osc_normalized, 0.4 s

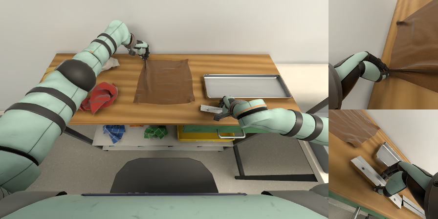R 382 -248 864, 2 0 -100, 98 -17 2, 24, tips 13 20 104, 17 56 105, 4 56 105. L 703 105 871, 2 -2 -100, -70 72 -3, 0, tips 12 -36 103, 18 -47 105, 3 -46 104. Base. Head 0 55. Camera 126 -2 1355, 47 0 -88, 0 -100 0

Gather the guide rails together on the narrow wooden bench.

[0.000, 0.005, 0.090, 0.000, 0.000, 0.000, 0.79, 0.000, 0.000, 0.000, -0.006, 0.002, 0.001, 0.000, 0.000, 0.000, 0.003, -0.002, -0.002, 0.000, 0.000, 0.000, 1.00, 0.000, 0.000, 0.000, 0.000, 0.000, 0.000, 0.000, 0.000, 0.000, 0.000, 0.000, 0.000, 0.000, 0.000]
